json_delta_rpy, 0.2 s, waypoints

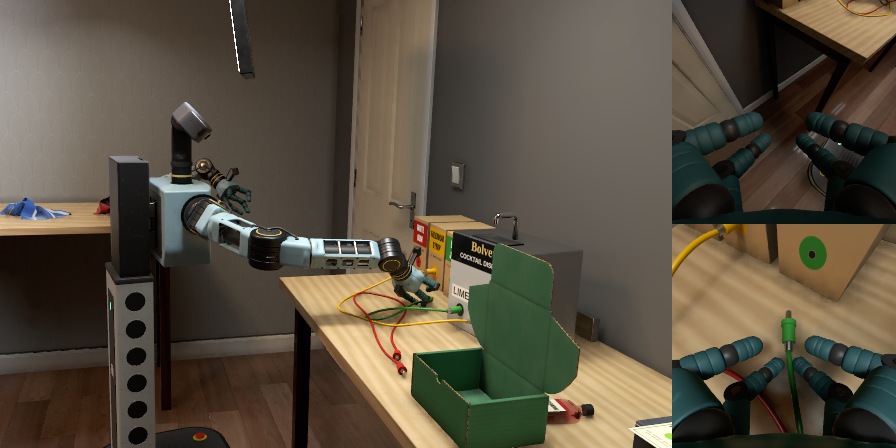R 582 -532 27, 68 32 -65, 42 -91 -1, 33, tips 19 -25 109, 19 25 109, -19 17 131, -19 -7 130. L 352 282 154, 50 -65 -57, -79 -61 0, 34, tips 19 25 110, 19 -25 109, -19 -21 131, -19 21 131. Base. Camera -413 -1977 546, 44 88 -18, 90 -44 4

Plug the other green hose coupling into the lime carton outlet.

{"right": {"position": {"x": 15.4, "y": 13.5, "z": -0.6}, "rotation": {"roll": 0.0, "pitch": -0.9, "yaw": 3.4}, "thumb": {"thumb_x": 0.0, "thumb_y": 0.4, "thumb_z": -0.3}, "index": {"index_x": 0.0, "index_y": 0.3, "index_z": -0.7}, "middle": {"middle_x": 0.0, "middle_y": -3.7, "middle_z": -0.1}, "ring": {"ring_x": 0.0, "ring_y": -2.0, "ring_z": 0.8}}, "left": {"position": {"x": 0.0, "y": 0.0, "z": -0.1}, "thumb": {"thumb_x": 0.0, "thumb_y": 0.1, "thumb_z": 0.1}, "index": {"index_x": 0.0, "index_y": -0.3, "index_z": 0.1}, "middle": {"middle_x": 0.0, "middle_y": -0.7, "middle_z": -0.3}, "ring": {"ring_x": 0.0, "ring_y": 0.5, "ring_z": -0.6}}, "base": {"forward": -0.1, "left": -0.1, "turn_left": 0.0}}
